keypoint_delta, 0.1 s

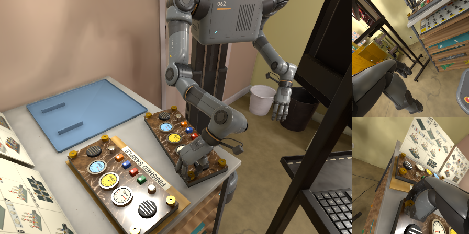R 61 605 492, -1 100 0, -95 -1 -31, 16, tips 15 30 123, 25 60 124, 6 65 124, -14 43 56. L 524 691 970, 0 100 0, 27 0 96, 80, tips 17 2 123, 28 -94 124, 6 -95 125, -17 -96 121. Base. Camera 1533, 1 60 80, 100 -1 0

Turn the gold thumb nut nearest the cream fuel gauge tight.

R499502498489500495516501510t510535485i499485494m500480490r500500500 L500500500502500504499500495t500500500m500501500r500500500 B500500500
